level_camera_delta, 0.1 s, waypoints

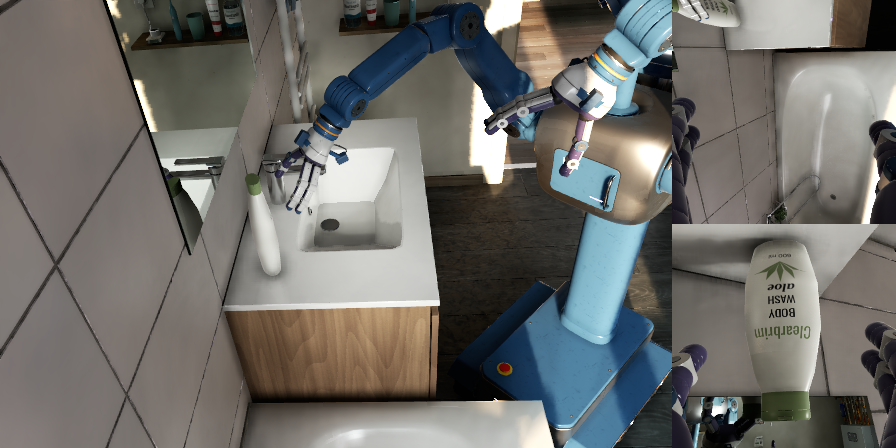R -169 706 1016, -61 76 -21, 32 0 -95, 120, tips 0 -69 145, 12 68 147, -12 68 146. L 266 494 779, -56 82 9, 82 57 -11, 126, tips 0 76 145, 12 -74 147, -12 -74 146. Camera 1796, -6 62 78, 100 9 0

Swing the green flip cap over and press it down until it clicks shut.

R511486503500500499499i500500500m500500501 L502492502499499501500t500500500i500500500m500501500
